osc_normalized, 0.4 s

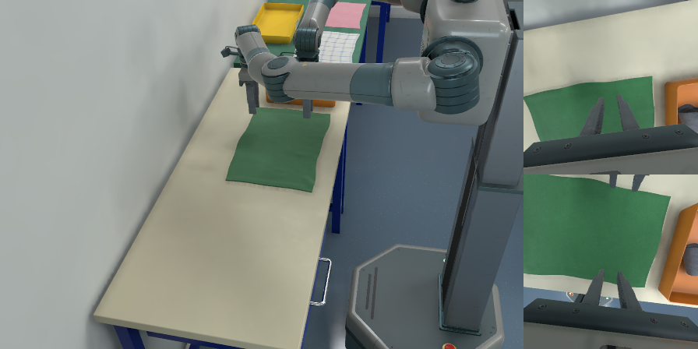R 461 -174 945, 0 0 -100, -2 -100 0, 30. L 648 -176 944, 0 0 -100, -2 -100 0, 30. Base. Camera 213 1314 1949, 21 -74 -64, -97 -22 -6

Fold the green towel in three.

[0.000, 0.000, 0.000, 0.000, 0.000, 0.000, 0.53, 0.000, 0.000, 0.000, 0.000, 0.000, 0.000, 0.53, -0.047, -0.523, 0.001]
